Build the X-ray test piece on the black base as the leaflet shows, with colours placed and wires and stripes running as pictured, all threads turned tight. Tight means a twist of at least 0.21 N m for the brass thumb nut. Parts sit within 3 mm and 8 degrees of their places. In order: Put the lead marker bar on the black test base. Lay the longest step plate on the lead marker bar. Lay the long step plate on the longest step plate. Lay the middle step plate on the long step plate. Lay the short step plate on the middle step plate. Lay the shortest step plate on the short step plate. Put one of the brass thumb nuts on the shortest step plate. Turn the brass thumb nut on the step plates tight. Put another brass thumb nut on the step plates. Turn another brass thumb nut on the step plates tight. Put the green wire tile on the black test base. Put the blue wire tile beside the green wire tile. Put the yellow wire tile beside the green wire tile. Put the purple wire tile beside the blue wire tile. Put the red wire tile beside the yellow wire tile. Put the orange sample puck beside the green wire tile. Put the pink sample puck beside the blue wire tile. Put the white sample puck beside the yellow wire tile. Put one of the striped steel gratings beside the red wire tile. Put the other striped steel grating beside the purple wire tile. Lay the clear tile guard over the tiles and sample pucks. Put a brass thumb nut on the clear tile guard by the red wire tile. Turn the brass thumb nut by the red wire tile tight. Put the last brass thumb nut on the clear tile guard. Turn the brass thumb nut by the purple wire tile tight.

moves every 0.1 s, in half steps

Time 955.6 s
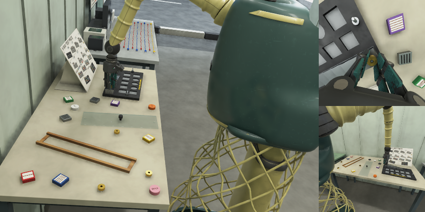C529 R453694642499600499426499433023e502528631

R500498500500568500500
R500498500500568500500
R500498500500570500500
R500498500502570499500
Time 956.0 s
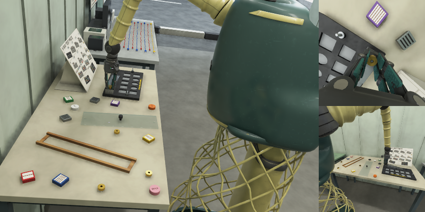C529 R453694642499600499404499473023e499527624

R500498500502568499500
R500498500499564498500
R500498500499558498500
R500498500502552499500
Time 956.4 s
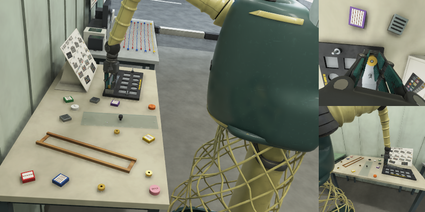C529 R453694642499600499403500526023e497528618

R500498500502548499500
R500498500502548499500
R498498501500548500500
R498498501500548500500
